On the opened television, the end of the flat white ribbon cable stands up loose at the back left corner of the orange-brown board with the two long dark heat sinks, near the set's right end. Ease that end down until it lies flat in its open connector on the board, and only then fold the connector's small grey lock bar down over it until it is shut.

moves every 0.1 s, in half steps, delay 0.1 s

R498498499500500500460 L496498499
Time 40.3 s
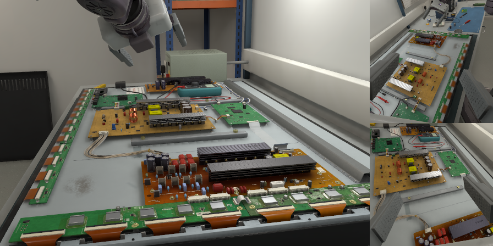C517 R484518430519547586595468497104e421496330 L402481532558538428420539456104e299473563

R508502502499506502460
R525510508498514506460
R544518513499524510460
R559526518498532512460
R567530520498536514460 L498500499
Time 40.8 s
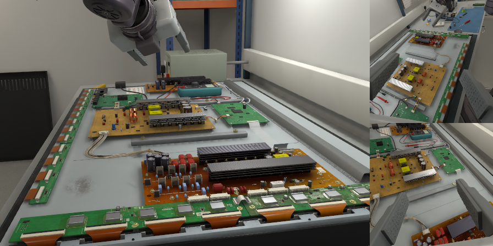C517 R493522433528550582595473484070e426496332 L402481532558538428419539455104e299473563

R567532520498538514460
R568532519498538514500
R564534517496538513500
R564534517496538513500e564494536
R562534515498538514500e566496543
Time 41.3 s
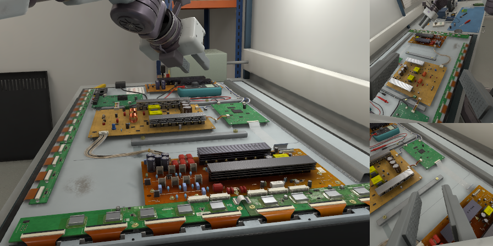C517 R511532438547557567586485452030e440494338 L402481532558538428419539455104e299473563

R562534515498538514500
R560536514497540516500
R558536516495540515500
R556538515496538513500
R555538513496538513500
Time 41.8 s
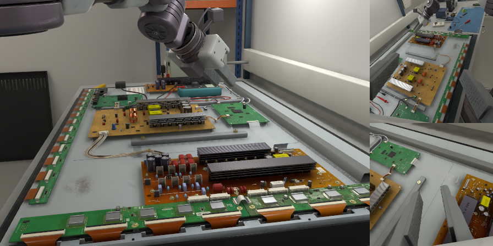C517 R525541442557565550570493429030e456492351 L403481532558538428419539455104e299474563

R553538512498538514500
R551540511498538514500
R549542511498538514500
R549540511495538515500
R547540510495538515500
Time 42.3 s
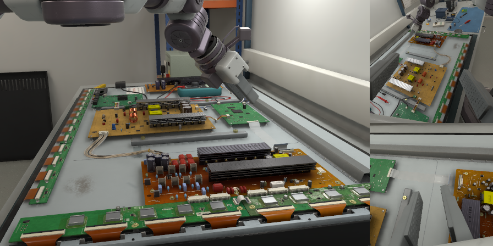C517 R539551445561574529544499410030e470491368 L403481532558538428419539455104e299474563

R545542512496538513500e549496592
R543542511498538514500
R543542511498534512500
R541544510497528511500
R540540512498516506500
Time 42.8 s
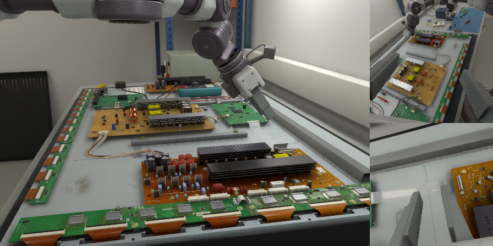C517 R551563448557581509516500401030e480491389 L402481532558538428419539455104e298473563

R536536513499508502500
R525524508
hold
R500498500
R496496501
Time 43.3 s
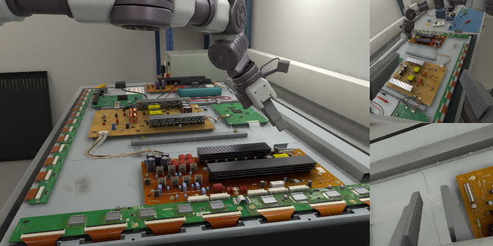C517 R556568450557582507512500401030e481493396 L403481532558538428419539455104e298473563

hold
hold
hold
R496496499
hold
R496494501
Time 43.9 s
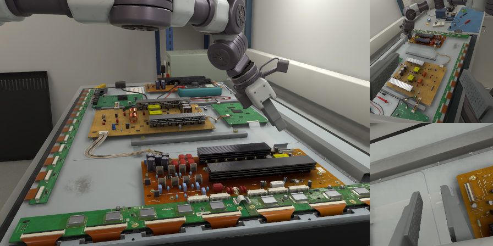C517 R556568450557582507512500401030e481493396 L403481532558538428419539455104e298473563

hold
hold
R496498499
R496502499500498500500
R496518499500496500500
R496534499500494500500
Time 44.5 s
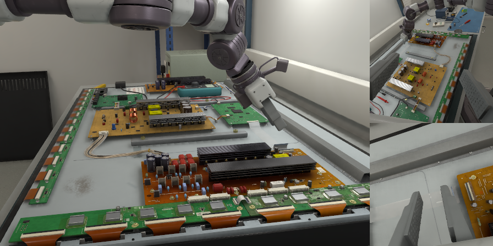C517 R556569450557582508513500401030e481494396 L402481532558538428419539455104e298473563

R497540497
R497530495
R499516491
R499502489
R498494485
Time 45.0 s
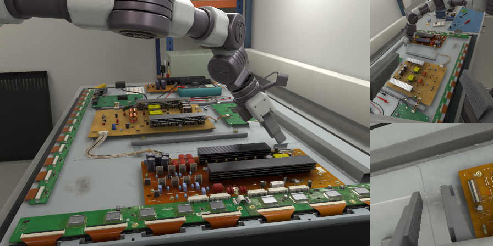C517 R556576449557582509515500401030e481496395 L403481532558538428419539455104e298473563

R499492483
R500492481
R500494481
R500498481
R501498484
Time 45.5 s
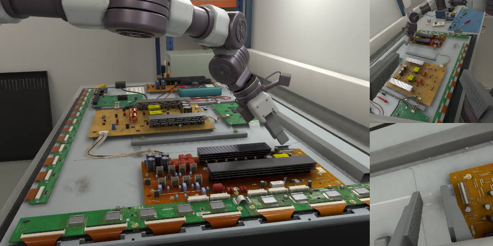C517 R557575445557582509515500401030e480496392 L402481532558538428419539455104e298473563

R500500487
R499500489
R499502491
R497500495498500499500
R497496495492500500500
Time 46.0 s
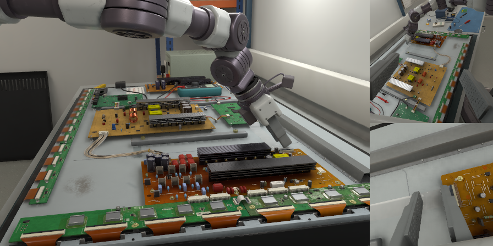C517 R557576442557582509515500401030e480496390 L402481532558538428419539455104e298473563

R497490495485500502500
R499488489477500501500
R500490481470500501500
R501498477470500501500
R500504479477502501500
